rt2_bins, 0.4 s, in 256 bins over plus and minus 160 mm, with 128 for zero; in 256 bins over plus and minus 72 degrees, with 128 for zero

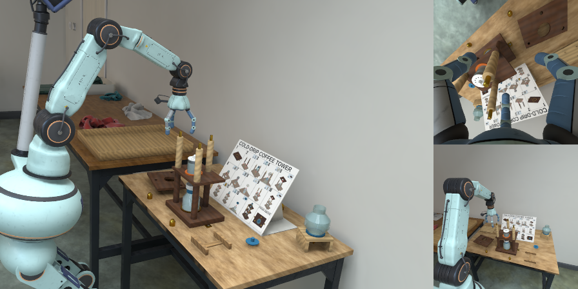R 470 31 342, 1 0 -100, 91 42 0, 107, tips 0 -62 146, 53 31 146, -53 31 147. Base. Camera -340 -1540 839, 52 80 -30, 85 -52 9

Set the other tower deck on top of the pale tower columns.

0 135 190 66 129 128 114 62 128 128 128 128 128 128 128 128 128 128 128 128
